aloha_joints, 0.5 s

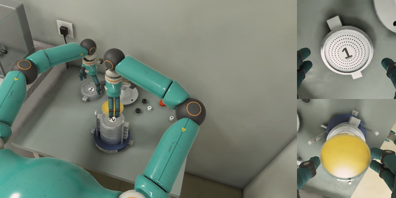R joints 130 45 -72 95 110 -98 -127, 455 -6 228, 0 0 -100, -88 -47 0, 79, tips 0 -51 146, 12 45 147, -12 45 147. L joints 115 46 -91 50 -75 83 -90, 669 207 59, 0 0 -100, -46 -89 0, 115, tips 0 67 145, 12 -66 147, -12 -65 147. Torso joints 393. Base. Camera -141 -252 999, 66 12 -74, 31 -94 12
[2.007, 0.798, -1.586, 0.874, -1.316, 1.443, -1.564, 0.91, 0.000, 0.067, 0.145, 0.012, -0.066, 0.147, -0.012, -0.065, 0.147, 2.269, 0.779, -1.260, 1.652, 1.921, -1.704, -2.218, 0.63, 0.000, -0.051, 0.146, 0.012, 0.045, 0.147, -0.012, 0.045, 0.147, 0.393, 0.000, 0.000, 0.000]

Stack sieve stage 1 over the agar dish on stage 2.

[1.952, 0.781, -1.588, 0.867, -1.333, 1.383, -1.575, 0.91, 0.000, 0.067, 0.145, 0.012, -0.065, 0.147, -0.012, -0.065, 0.147, 2.154, 0.772, -1.294, 1.739, 1.818, -1.613, -2.184, 0.51, 0.000, -0.041, 0.146, 0.012, 0.037, 0.147, -0.012, 0.037, 0.147, 0.393, 0.000, 0.000, 0.000]
